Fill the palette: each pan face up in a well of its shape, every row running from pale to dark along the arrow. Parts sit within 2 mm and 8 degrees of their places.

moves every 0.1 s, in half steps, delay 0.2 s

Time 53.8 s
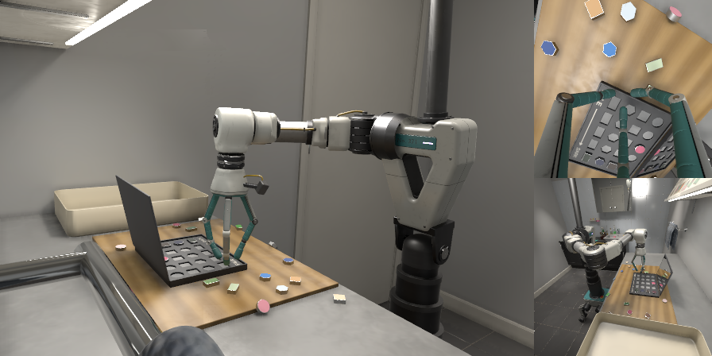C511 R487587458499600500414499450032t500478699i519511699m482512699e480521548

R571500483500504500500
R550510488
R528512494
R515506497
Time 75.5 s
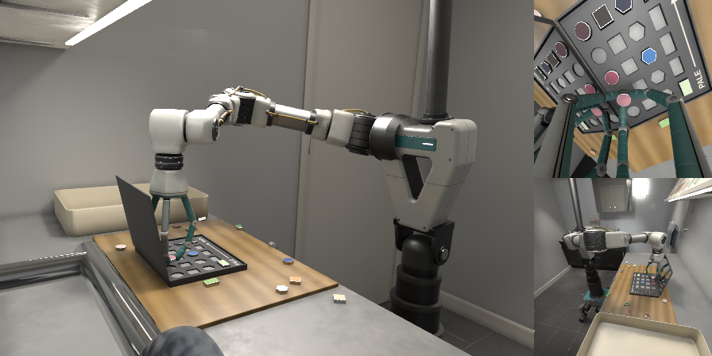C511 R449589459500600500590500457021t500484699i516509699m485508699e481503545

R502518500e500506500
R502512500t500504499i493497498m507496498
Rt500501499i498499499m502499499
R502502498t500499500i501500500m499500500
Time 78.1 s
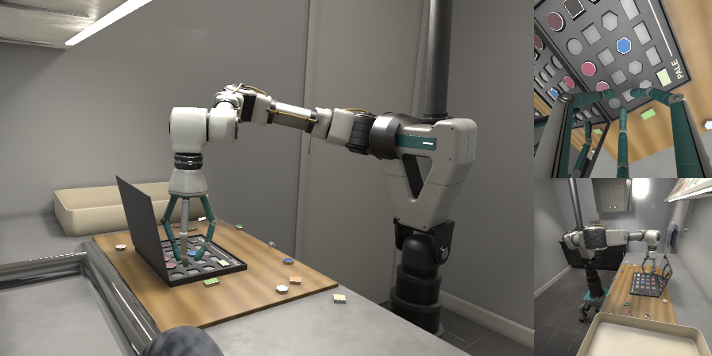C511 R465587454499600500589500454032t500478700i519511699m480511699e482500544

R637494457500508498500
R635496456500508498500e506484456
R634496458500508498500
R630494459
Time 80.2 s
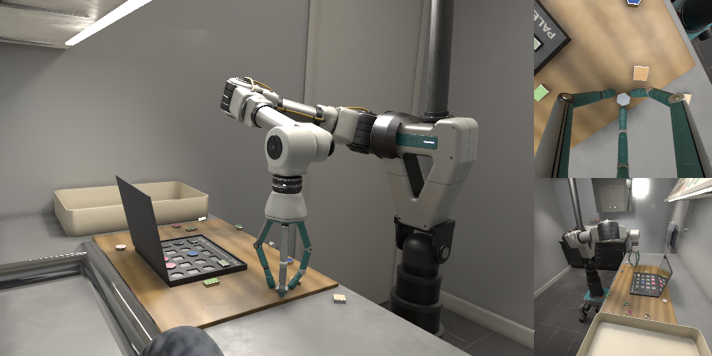C511 R512594440500600500584500446032t500478700i519511699m480511699e484498524

Rt500506500i497498501m504498501
Ri496498500m504498500
Rt500506500i495498500m506497500
Rt500506500i495497500
Rt500502499i499499499m502499499
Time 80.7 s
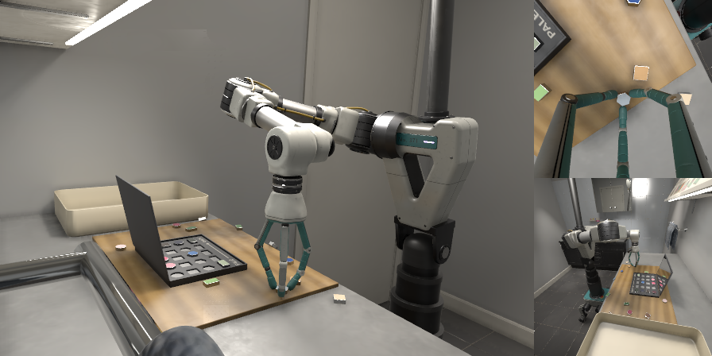C511 R512594439500600500584500446025t500483700i516509700m482510700e484498524

Rt500504498i494496497m507496497
Rt500507497i490494496m512494496
hold
Rt500506498i491495497m510495497
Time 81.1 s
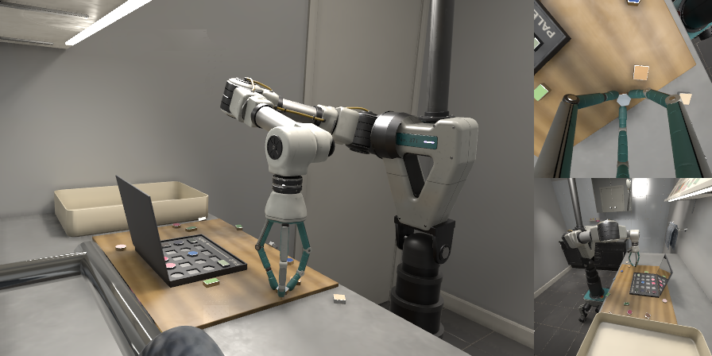C511 R512594439500600500584500446022t500485699i515509699m483509699e484498524

hold
hold
R492488507500496500500
R476478515500492500500
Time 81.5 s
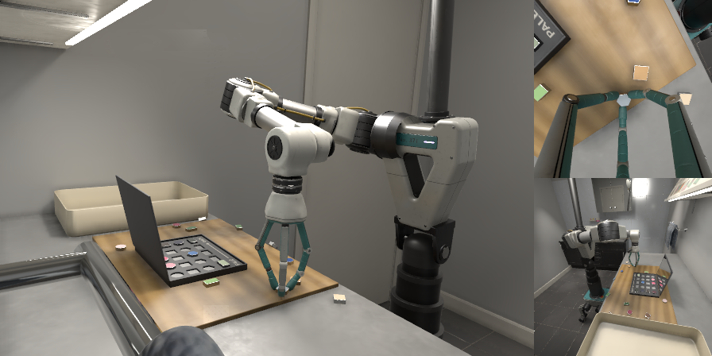C511 R512594439500600500584500446021t500486699i514509699m483509699e484498524

R449472528500484500500
R421476542500476500500m511496496e492494562
R400476554500466500500e490500580
R386474561500458500500e492504582
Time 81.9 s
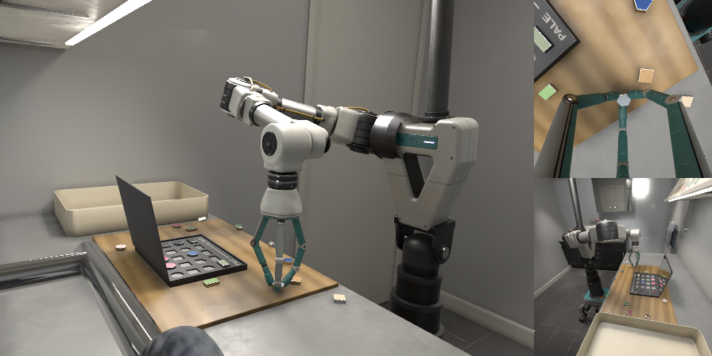C511 R507592442500600500587500450021t500486699i514509699m483509699e483497530

R383474564500454500500e494508583
R383480564502454502500
R393482558502460502500m509495497
R407488551502466502500
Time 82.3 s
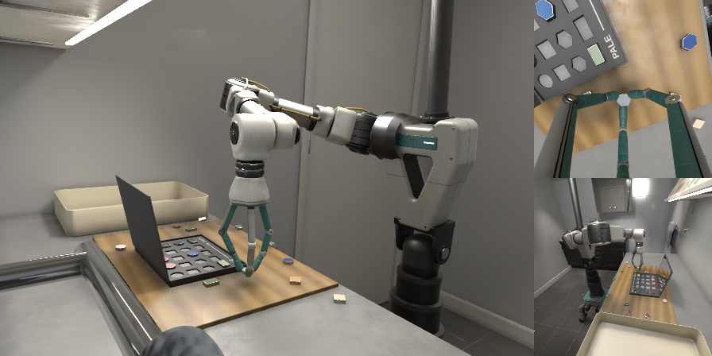C511 R488588452501600500596499471020t500486699i514508699m484509699e482498543

R428500539500478502500
R451512528500486502500
R474514517
hold
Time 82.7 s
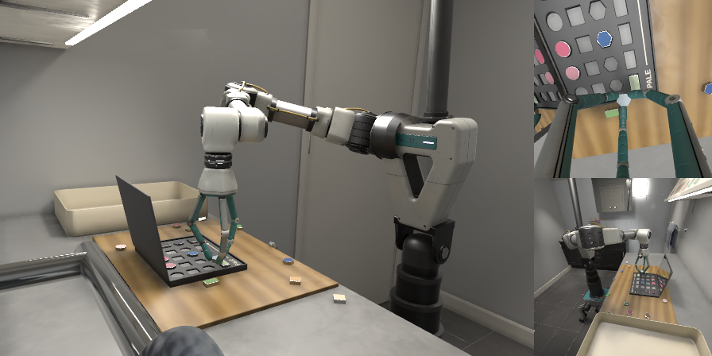C511 R473587459500600500599500489020t500486699i514508699m484509699e482500551

hold
Rm510496497
hold
hold
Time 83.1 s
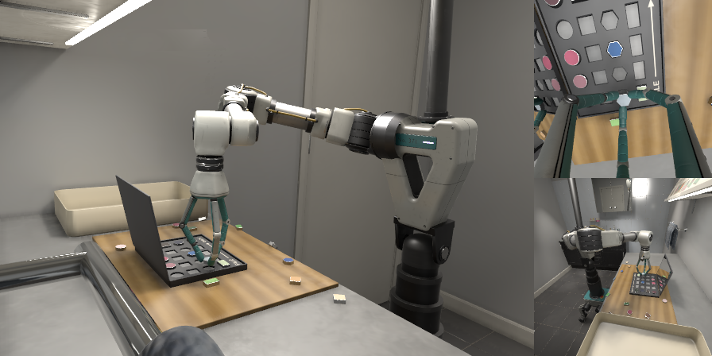C511 R471589461500600500600500491020t500486699i514508699m484509699e482501551

R502506498
R502512498500502500500
R502516500
R502512500t500504499i493497498m507497498
R502508500t500501499i498499499m502499499
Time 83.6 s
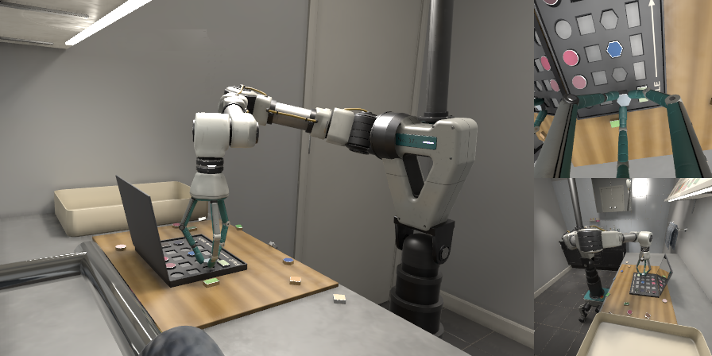C511 R471591461500600500599500490020t500486699i514508699m484509699e481502551

Rt500499500i501500500m499500500
R502500498t500499500i501500500m499501500
Rt500498500i501501500m499501500
Rt500498500i502501500m498501500
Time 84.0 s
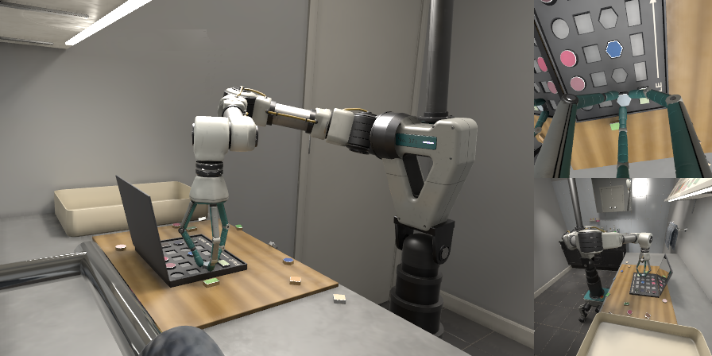C511 R471592461500600500599500490024t500484699i516509699m482510699e481503551

Rt500497500i503502500m498501500
Ri503502500m499500500
Ri502501500m501500500
hold
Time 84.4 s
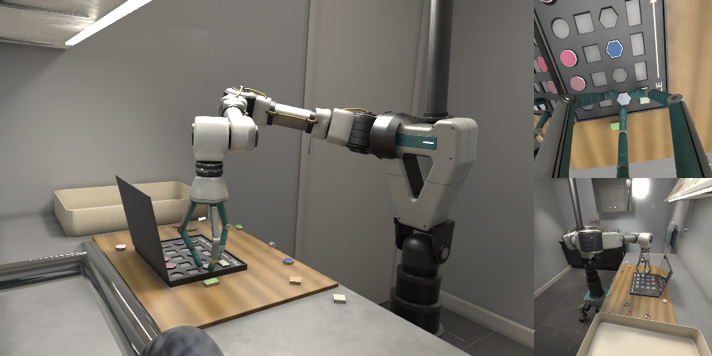C511 R471592461500600500599500490028t500481699i518510699m480511699e481503551

hold
R504496501
R504494501
R502488500t500499500e502488500
R502482498t500498500e502486498
R502484498t500498500e502492502
hold
